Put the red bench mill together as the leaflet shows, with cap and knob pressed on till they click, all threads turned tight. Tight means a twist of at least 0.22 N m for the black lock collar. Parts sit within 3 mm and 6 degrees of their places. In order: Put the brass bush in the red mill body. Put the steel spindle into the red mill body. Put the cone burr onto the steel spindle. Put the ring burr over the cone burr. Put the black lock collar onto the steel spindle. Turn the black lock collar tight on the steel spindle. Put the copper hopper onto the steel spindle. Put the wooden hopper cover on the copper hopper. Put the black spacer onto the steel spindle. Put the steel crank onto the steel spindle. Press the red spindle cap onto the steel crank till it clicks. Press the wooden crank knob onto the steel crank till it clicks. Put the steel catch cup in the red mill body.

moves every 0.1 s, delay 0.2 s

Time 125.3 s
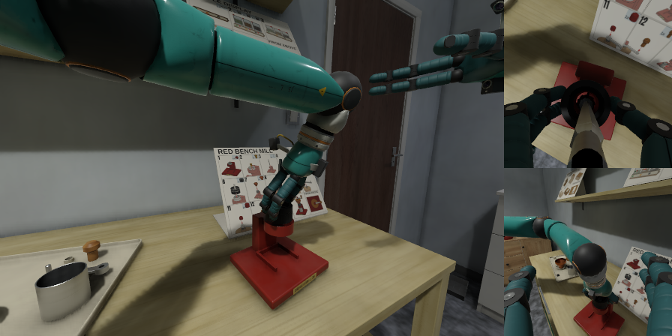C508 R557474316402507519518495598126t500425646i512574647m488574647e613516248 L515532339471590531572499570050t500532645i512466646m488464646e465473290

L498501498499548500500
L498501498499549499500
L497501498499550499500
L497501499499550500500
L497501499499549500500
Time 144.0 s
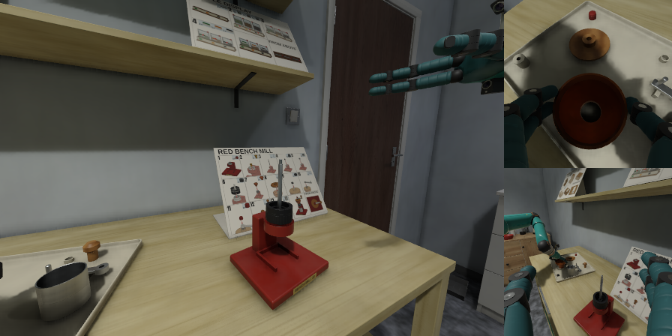C507 R559467317402507519519495598126t500425646i512574647m488574647e614510249 L396544295441574532555508583082t500553646i512457647m488451646e369467251

Li500505500m500513500
Lt500489500i500504500m500514500
hold
Li500504499
L501496500
L501488501
L502478504500501500500
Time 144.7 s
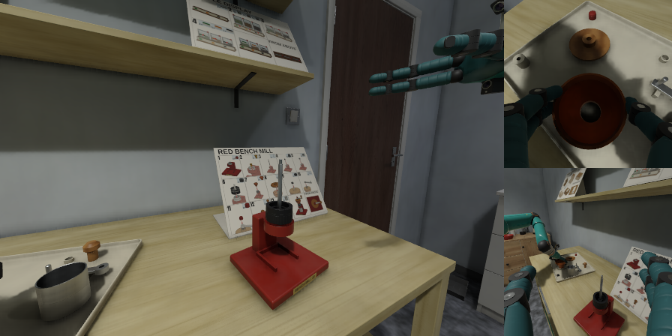C507 R559467317402507519519495598126t500425646i512574647m488574647e614510249 L396544295441574532555509583079t500552646i512461647m488452647e369467251

L505468508500502500500
L509461512500503500500e503480500
L513457517500504500500
L515455521500505500500
L516453523500506500500
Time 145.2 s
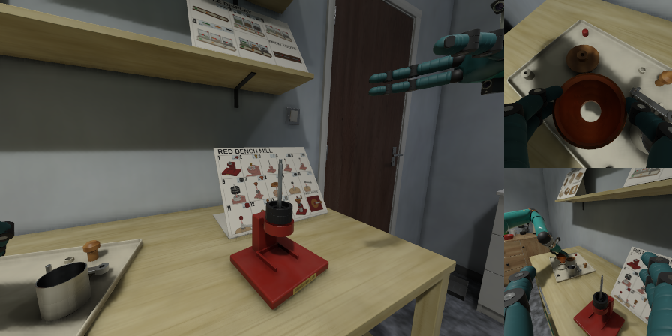C508 R557474316402507519518495598126t500425646i512574647m488574647e613517249 L399532299443575534559508580079t500552646i512461646m488452647e369465249

L517454522500506500500
L519455523500506500500
L522459524500507501500
L527461525500509501500
L531465526500509500500e517490522
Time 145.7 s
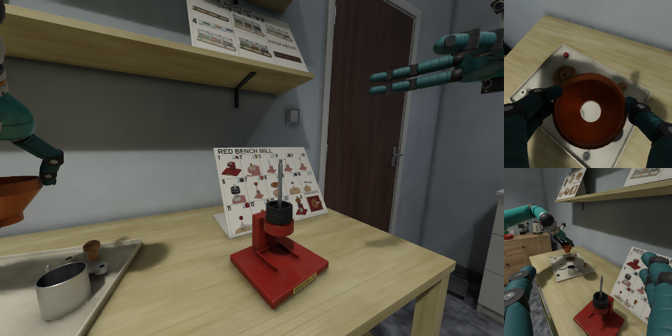C508 R557473316402507519518495598126t500425646i512574647m488574647e613516249 L409507312447575541568509573079t500552646i512461646m488452647e373458255

L534469526501510500500e522490524
L537473526501511500500e524487523
L540476525500512500500e526485522
L543480524500512500500e527489522
L546485523500513500500e528494522
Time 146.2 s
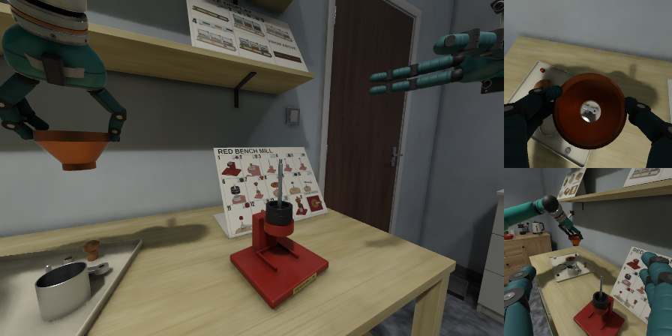C508 R557474316402507519518495598126t500425646i512574647m488574647e613516249 L429491326456575550581509558079t500552646i512461646m488452647e386452268

L547491521500513500500e528496521
L549497520500514499500
L549500517501514499500
L551499514501514500500
L551502512500513500500
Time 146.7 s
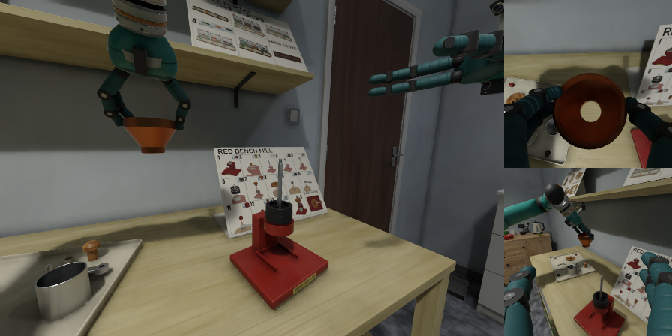C508 R557474317402507519518495598126t500425646i512574647m488574647e613516249 L455486338471575559593508535079t500552646i512461646m488452647e402450280

L552503510500513500500
L553503507500513499500
L553502504500513499500
L551500501501513500500
L548498498501512500500
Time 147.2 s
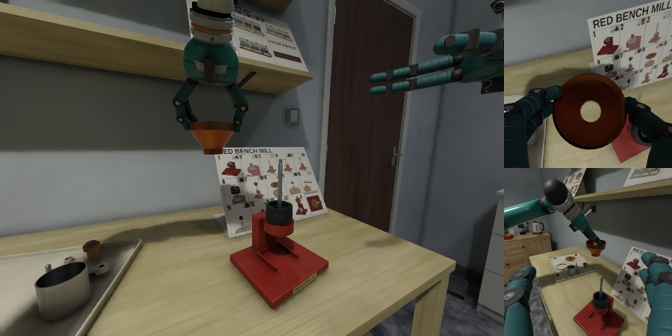C508 R557474316402507519518495598126t500425646i512574647m488574647e613516248 L485488343486575564599508512079t500552646i512461646m488452647e421452288

L544496496500510499500
L539494494500509499500
L533494493500508500500
L528496494500506500500
L522501495500505499500
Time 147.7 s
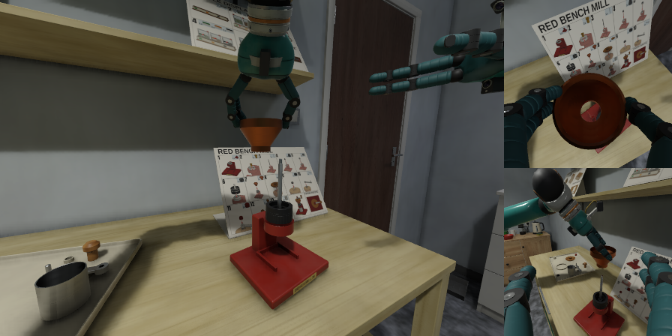C508 R557474316402507519518495598126t500425646i512574647m488574647e613516248 L508485341498575566599509493079t500552646i512461646m488452647e436451290

L514506496500504499500
L506507498
L502504499
hold
hold
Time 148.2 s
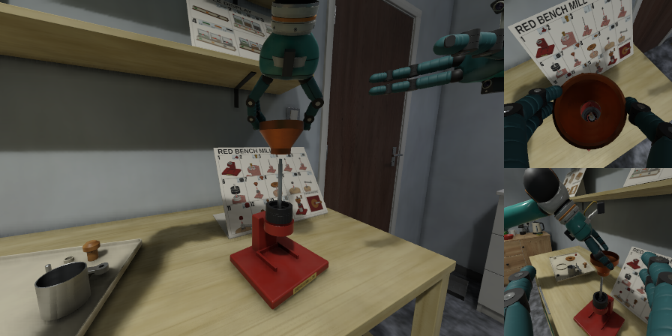C508 R557474316402507519518495598126t500425646i512574647m488574647e613516249 L515487339502575566599508488079t500552646i512461646m488452647e440452291

L500509500499500501500
L500518499498500502500
L500524499499500502500
L500526499
L500527500
L500526500
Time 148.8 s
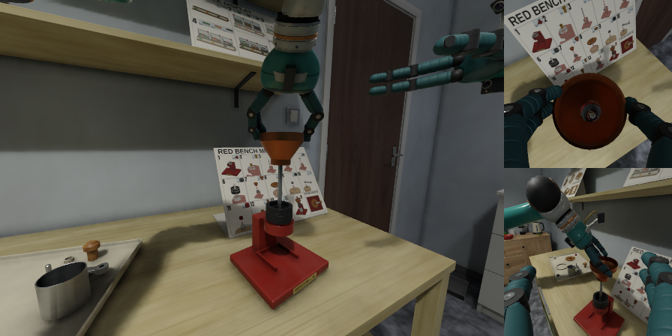C508 R557474316402507519518495598126t500425646i512574647m488574647e613516248 L515496339501576565599510487079t500552646i512461646m488452647e441457292

L500525499
L500524499
L500520500
L500514500
L500507500
